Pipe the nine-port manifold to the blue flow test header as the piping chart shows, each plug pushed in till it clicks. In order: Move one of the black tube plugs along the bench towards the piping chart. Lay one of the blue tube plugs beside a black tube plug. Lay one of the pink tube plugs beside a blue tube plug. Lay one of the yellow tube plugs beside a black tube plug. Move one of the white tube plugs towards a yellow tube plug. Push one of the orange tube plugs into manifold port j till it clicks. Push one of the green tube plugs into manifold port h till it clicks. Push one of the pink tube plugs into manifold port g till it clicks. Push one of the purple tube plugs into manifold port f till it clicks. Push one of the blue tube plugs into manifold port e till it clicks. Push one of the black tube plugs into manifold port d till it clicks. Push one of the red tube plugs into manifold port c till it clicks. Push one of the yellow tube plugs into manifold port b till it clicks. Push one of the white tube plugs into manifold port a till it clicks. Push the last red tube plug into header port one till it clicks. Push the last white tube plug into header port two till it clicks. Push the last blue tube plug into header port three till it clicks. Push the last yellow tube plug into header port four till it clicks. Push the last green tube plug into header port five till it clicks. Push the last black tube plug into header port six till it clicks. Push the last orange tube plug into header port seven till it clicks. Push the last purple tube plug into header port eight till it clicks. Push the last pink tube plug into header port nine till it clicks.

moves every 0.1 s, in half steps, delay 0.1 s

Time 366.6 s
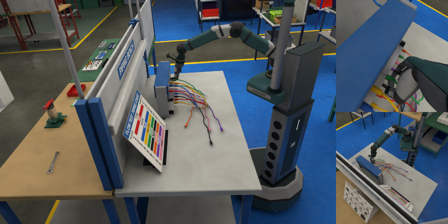C534 R493698645473578444504559580001t518536605i518558608m507545563e593615636

R490500501
R488498499
R488498501
R490500501
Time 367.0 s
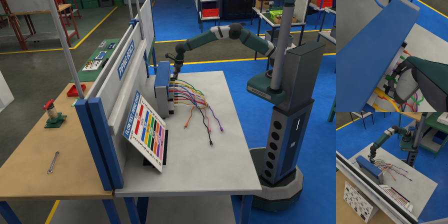C534 R491698645473578443504559580000t518536605i518558608m507545563e592617637

hold
hold
hold
hold
R494498500
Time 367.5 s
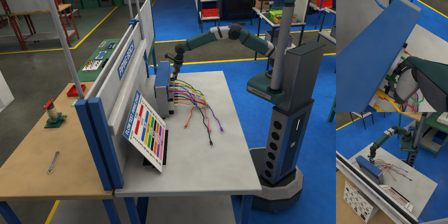C534 R491698645473578444504559580000t518536606i518558608m507545563e592618637

R490498499
R488498499
R486498499500498500500
R482498499
